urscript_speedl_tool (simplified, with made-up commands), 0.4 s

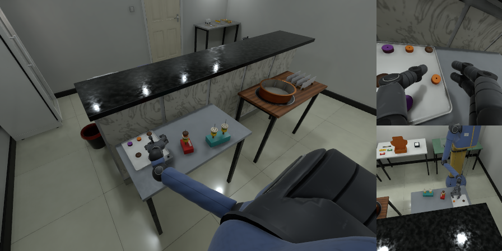R -217 857 786, -17 49 86, 92 -24 32, 55, tips 0 -39 176, 15 38 178, -15 39 178. Base. Head -38 42. Camera 955, 0 67 74, 100 0 0

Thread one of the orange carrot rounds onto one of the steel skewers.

speedl(in_tool([0.089, -0.153, 0.165, 0.28, -0.08, -0.17]), a=5)
rq_move(163)
set_thumb([0.000, 0.000, 0.000])
set_index([0.000, 0.000, 0.000])
set_middle([0.000, 0.000, 0.000])
set_base([0.000, 0.000, 0.000])
set_head([0.00, 0.00])
